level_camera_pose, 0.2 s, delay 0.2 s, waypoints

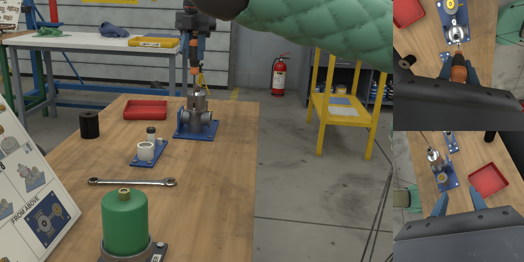R -18 241 1414, -19 75 -63, -96 0 29, 50. L 0 208 1146, 0 100 0, 83 0 -56, 29. Camera 467, 1 36 93, 100 -2 0
R495560604481575437404500529050 L500552536500600500583500444029

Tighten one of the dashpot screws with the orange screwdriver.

L500552536500600499595500530000
